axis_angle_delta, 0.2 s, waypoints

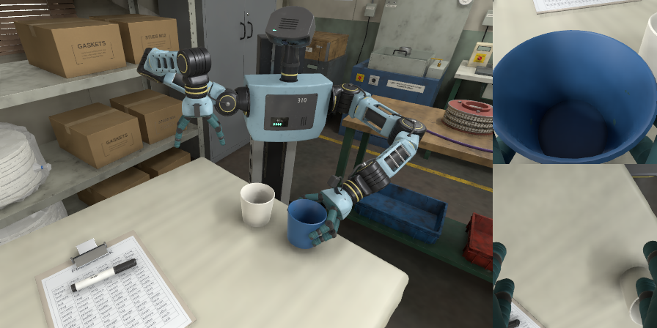R 332 -335 967, 0 0 -100, 0 100 0, 112, tips 19 -66 131, 19 66 131, -19 66 131, -19 -66 131. L 583 -79 838, 24 -86 -44, -96 -27 -1, 82, tips 19 47 131, 19 -51 131, -19 -48 131, -19 44 131. Camera 1084 -307 1355, -83 12 -54, 13 99 2

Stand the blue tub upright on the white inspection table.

right position: 0.0 0.0 0.0; rotation: -0.68 -0.72 0.08 0.1
left position: 0.0 0.0 -1.3; rotation: -0.37 0.93 -0.07 0.3; gripper: 6.7; thumb: 0.0 -2.1 -0.1; index: 0.0 2.8 -0.1; middle: 0.0 3.1 -0.3; ring: 0.0 -2.9 -0.4
